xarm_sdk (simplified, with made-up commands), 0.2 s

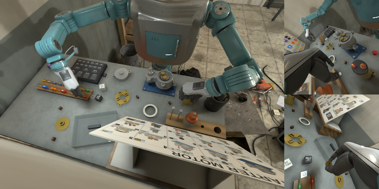R 590 -309 119, 1 0 -100, 73 68 1, 5, tips 15 33 124, 16 62 125, 7 44 66. L 513 177 133, 0 0 -100, 2 100 0, 14, tips 15 -26 124, 15 -68 125, 7 -43 74. Base. Camera 847 83 668, -49 -16 -85, -26 97 -4
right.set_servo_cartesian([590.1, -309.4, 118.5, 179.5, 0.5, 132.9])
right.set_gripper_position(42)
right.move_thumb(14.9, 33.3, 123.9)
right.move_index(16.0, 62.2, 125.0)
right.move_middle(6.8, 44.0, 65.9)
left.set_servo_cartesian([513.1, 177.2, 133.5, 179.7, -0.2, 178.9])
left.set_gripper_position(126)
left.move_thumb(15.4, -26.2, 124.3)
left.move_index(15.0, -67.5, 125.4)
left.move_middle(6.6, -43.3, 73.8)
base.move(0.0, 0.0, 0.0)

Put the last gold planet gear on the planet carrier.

right.set_servo_cartesian([558.0, -250.7, 145.2, 179.2, 0.0, 129.6])
right.set_gripper_position(0)
right.move_thumb(16.2, 44.1, 120.9)
right.move_index(17.2, 51.8, 121.7)
right.move_middle(6.8, 43.9, 63.5)
left.set_servo_cartesian([513.0, 177.4, 133.5, 179.7, -0.2, 178.9])
left.set_gripper_position(127)
left.move_thumb(15.5, -26.0, 124.3)
left.move_index(14.8, -67.3, 125.4)
left.move_middle(5.7, -43.5, 73.2)
